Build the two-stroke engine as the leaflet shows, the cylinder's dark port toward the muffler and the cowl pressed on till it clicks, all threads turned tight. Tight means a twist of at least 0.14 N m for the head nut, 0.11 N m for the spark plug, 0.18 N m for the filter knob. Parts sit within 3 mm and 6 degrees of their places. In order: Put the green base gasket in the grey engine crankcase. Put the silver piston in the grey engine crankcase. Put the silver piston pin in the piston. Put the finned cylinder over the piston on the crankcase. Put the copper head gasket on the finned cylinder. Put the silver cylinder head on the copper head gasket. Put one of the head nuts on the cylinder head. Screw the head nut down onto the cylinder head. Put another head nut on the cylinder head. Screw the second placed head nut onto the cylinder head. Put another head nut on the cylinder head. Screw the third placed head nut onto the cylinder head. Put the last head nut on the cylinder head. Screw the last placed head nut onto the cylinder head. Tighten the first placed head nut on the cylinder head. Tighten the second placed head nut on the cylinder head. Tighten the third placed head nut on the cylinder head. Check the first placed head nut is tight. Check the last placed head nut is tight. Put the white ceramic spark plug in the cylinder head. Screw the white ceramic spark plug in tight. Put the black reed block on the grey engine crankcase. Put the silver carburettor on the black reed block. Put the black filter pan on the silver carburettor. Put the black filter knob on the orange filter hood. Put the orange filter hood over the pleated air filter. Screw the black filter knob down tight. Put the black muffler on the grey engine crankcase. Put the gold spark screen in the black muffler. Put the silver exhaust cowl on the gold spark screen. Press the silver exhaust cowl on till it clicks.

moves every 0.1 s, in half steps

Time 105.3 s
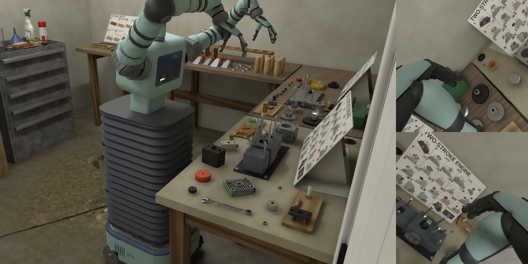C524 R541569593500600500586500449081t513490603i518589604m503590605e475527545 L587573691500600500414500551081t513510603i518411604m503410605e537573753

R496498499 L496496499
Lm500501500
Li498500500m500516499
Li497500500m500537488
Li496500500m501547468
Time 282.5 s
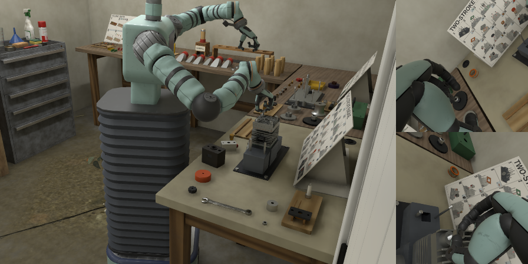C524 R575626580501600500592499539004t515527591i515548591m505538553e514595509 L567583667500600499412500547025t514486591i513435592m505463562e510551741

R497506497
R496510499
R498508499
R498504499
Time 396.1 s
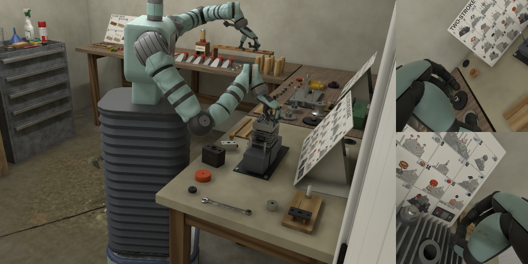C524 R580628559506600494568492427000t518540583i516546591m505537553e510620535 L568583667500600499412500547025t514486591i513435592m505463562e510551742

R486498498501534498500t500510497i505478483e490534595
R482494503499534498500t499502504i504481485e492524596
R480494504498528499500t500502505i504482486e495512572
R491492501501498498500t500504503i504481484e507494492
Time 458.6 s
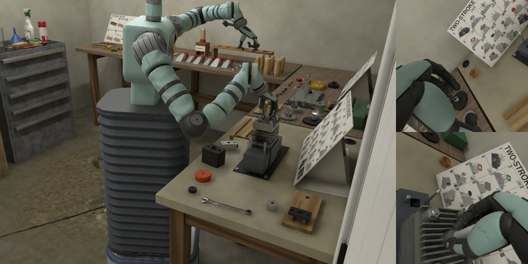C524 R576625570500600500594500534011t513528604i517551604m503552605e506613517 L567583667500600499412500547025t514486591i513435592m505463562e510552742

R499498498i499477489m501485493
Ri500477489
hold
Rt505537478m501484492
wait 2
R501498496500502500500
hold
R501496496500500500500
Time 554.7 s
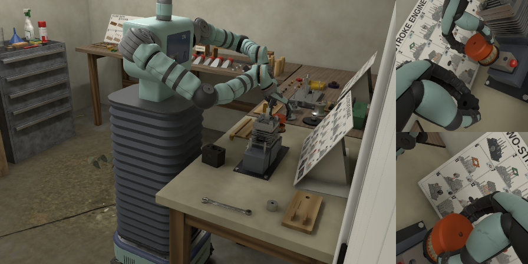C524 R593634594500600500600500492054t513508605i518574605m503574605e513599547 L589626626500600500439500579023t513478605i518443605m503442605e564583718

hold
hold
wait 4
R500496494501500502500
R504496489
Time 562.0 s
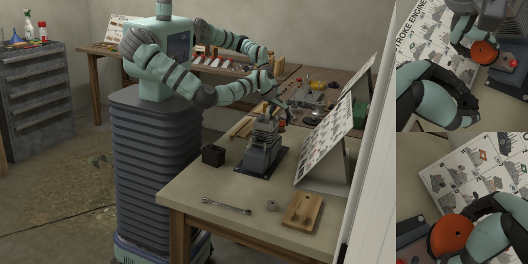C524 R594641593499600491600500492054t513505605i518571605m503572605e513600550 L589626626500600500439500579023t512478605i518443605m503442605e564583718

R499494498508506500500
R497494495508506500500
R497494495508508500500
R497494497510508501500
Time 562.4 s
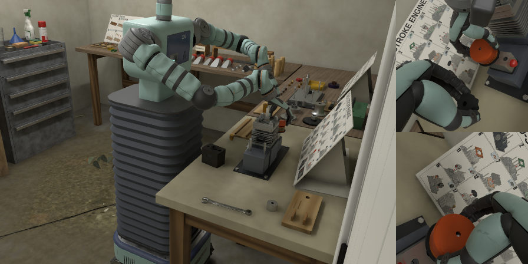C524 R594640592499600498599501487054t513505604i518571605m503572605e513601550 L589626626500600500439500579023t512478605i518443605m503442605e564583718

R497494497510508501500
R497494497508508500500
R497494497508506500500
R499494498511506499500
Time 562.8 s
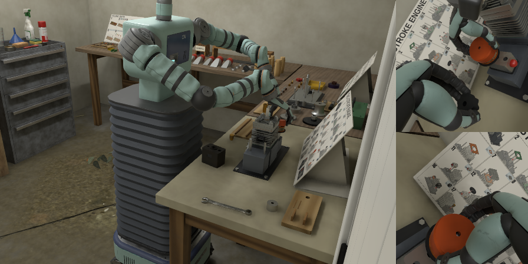C524 R594639592498600505598503481054t513505604i518571605m503572605e512602549 L589626626500600500439500579023t512478605i518443605m503442605e564583718

R499494498511508499500
R497494497510508501500
R497494497510506501500
R497494497508506500500
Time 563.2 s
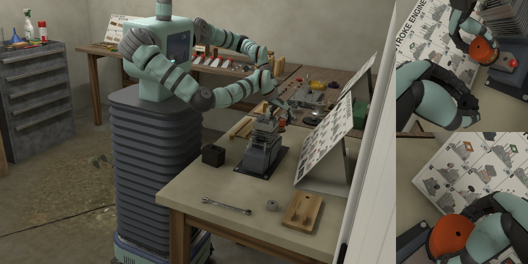C524 R594639592498599513597505476054t513505604i518571605m503572605e511603548 L589626626500600500439500579023t512478605i518443605m503442605e564583718

R497494497508508500500
R497494497510508501500
R497494497510508501500
R497496495508506500500
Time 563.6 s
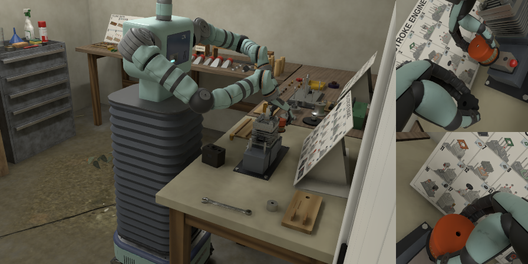C524 R594638592498598520595508471054t513505604i518571605m503572605e511604548 L589626626500600500439500579023t512478605i518443605m503442605e564583718

R497496495508506500500
R497494497510508501500
R497494497510508501500
R497494497508506500500
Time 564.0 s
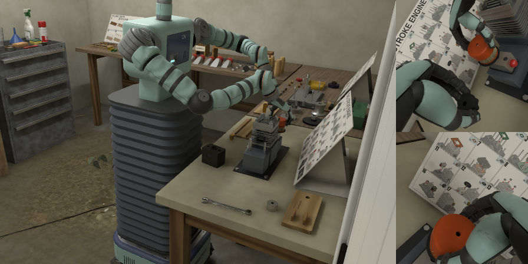C524 R594638591499596528594511466054t513505604i518571605m503572605e510605548 L589626626500600500439500579023t512478605i518443605m503442605e564583718

R499494498508506500500
R499496498
hold
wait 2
Rt499514500
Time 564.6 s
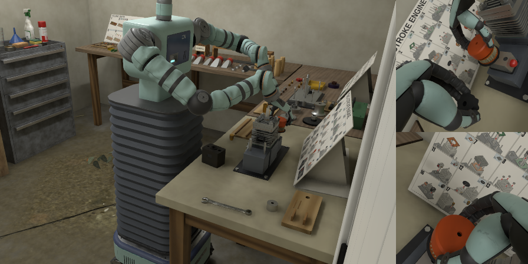C524 R595637591499595531593512464054t513505604i517571605m503571605e509605547 L589626626500600500439500579023t512478605i518443605m503442605e564583718

R496496501
hold
hold
R498498499
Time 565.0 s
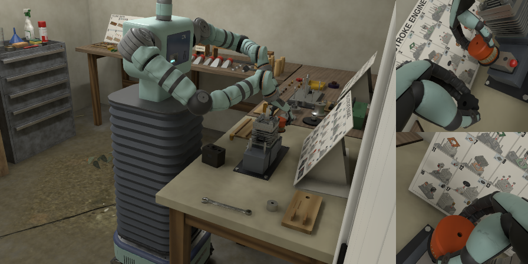C524 R594637591499595531593512464054t512505605i517570605m503571605e509605547 L589626626500600500439500579023t512478605i518443605m503442605e564583718

hold
hold
R498496501499500496500
R498498501498500493500t502514500
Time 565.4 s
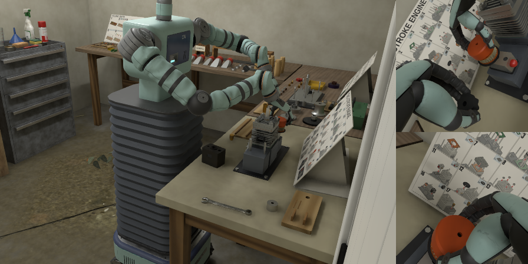C524 R595638591501595530593510464054t512505605i517570605m503571605e509605548 L589626626500600500439500579023t512478605i518443605m503442605e564583718

R498498501498500493500
R498498501498500493500
R498500501498500493500
R498504501497500495500
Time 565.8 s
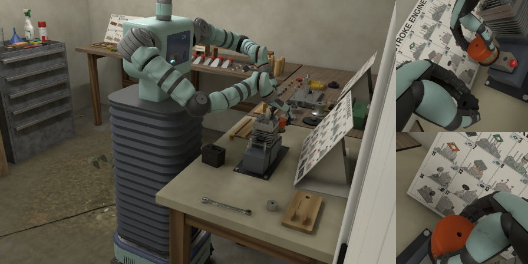C524 R595638592506596529593505464054t513505605i517570605m503571605e508607547 L589626626500600500439500579023t512478605i518443605m503442605e564583718

R496508499 Lt502488497
R496512499
hold
R496502499
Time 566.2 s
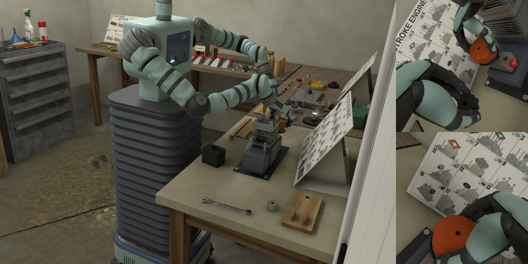C524 R595640592506596528593504464054t513505605i518570605m503571605e508607548 L589626626500600500439500579023t513478605i518443605m503442605e564583718

hold
hold
hold
R496498499
R495496496
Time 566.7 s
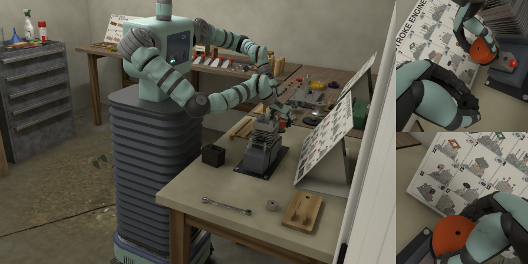C524 R595640592506596528593504464054t513505605i518570605m503571605e507607547 L589626626500600500439500579023t513478605i518443605m503442605e564583718

hold
R497498497502500499500
R497498497512500495500t500514499
R497498497519500493500
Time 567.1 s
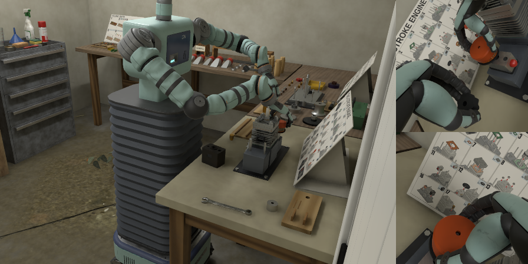C524 R595640591508594533593504464054t513505605i518570605m503571605e506608546 L589626626500600500439500579023t513478605i518443605m503442605e564583718

R496498499514500496500
hold
hold
hold
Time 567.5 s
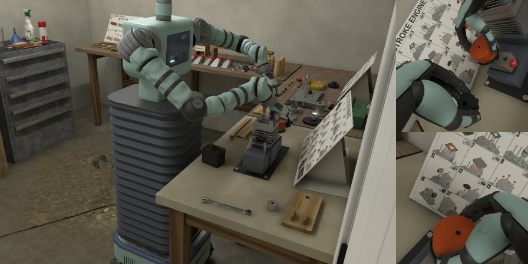C524 R595640591509592537593505465054t513505605i518570605m503571605e505609545 L589626626500600500439500579023t513478605i518443605m503442605e564583718

R498502499e503496497
R498506499
R498508499
R498508499
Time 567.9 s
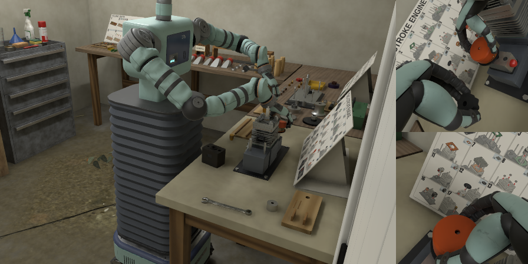C524 R595641591510592537593504465054t514505605i518570605m503571605e505609545 L588626626500600500439500579023t513478605i518443605m503442605e564583718

R496508499
Rt498514499m501496500
hold
hold
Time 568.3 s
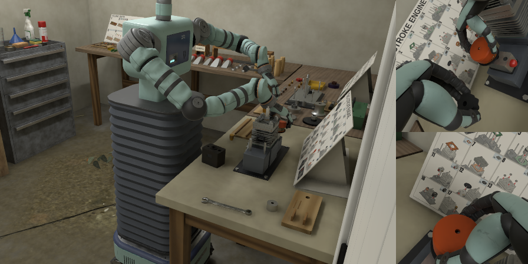C524 R595641591510592537593504465054t514505604i518570605m504571605e505609545 L588626626500600500439500579023t513478605i518443605m503442605e564583718

R498498501
R498490501500500500500
R498480501
R498470501
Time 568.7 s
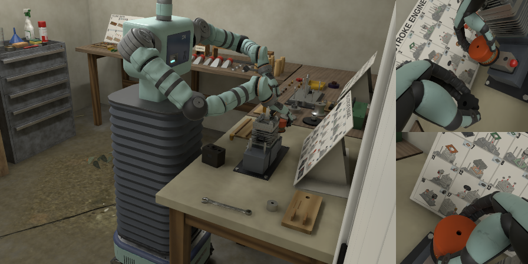C524 R595639592509592537593505465054t512505604i518570605m504572605e505609545 L589626626500600500439500579023t513478605i518443605m503442605e564583718

R496466499
R496466499e510480486
R496478501e510480488
R498492499t502514500
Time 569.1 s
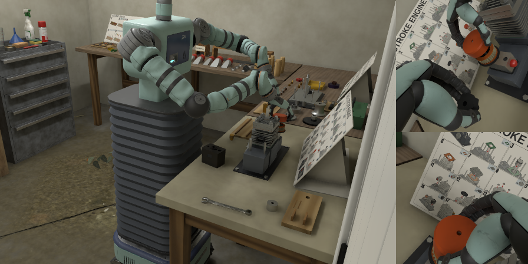C524 R595634592510592537593504465054t512505604i518570605m504572605e507606543 L589626626500600500439500579023t513478605i518443605m503442605e564583718

hold
hold
R475474499502500499500e494494477
R452450500
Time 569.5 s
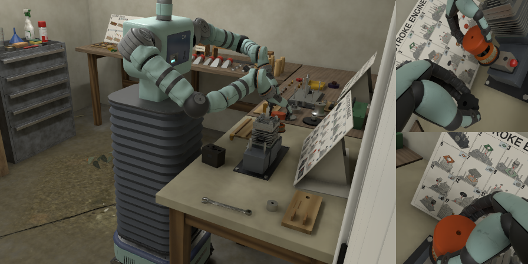C524 R592630592510592538593504465054t513505605i518570605m504572605e506605541 L589626626500600500439500579023t513478605i518443605m503442605e564583718

R433440500505500497500
R420442501507500498500
R410462502508500500500
R403484502508498500500
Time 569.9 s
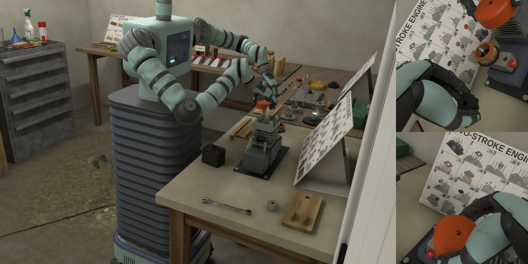C524 R574621592512590543593504464054t513505605i518570605m504572605e499608534 L588626626500600500439500579023t513478605i518443605m503442605e564583718

R405508502507498498500
R410530502507500498500
R431558500e432538483
R454582501504500501500 Lt500488497m501504498
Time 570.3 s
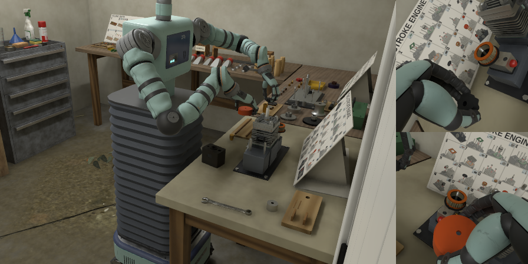C524 R558631593514588546593504465054t513505605i518570605m504572605e485617529 L588626626500600500439500579023t513478605i518443605m503442605e564583718

R464590502
R466592500502498501500
R466592500
R468592501502500499500t502514500i499492500m500495500e447520503
